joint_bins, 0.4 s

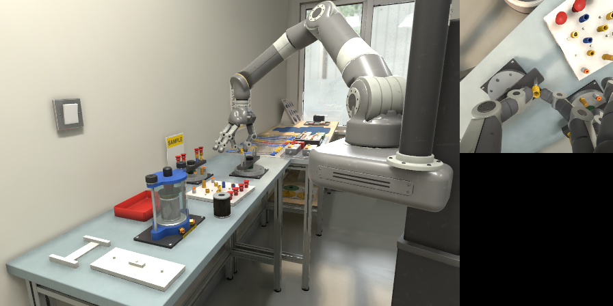R joints 44 47 41 88 -51 67 -81, 651 -168 998, 2 2 -100, 37 93 3, 10, tips 0 -18 176, 30 111 167, 0 15 178, -30 111 168. Torso joints 827. Base. Camera -173 772 1257, 67 -71 -22, -73 -69 -3

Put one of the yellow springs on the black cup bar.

125 136 124 129 126 118 134 0 128 128 128 128 128 128 128 128 128 128 128 128 128 128 128 128
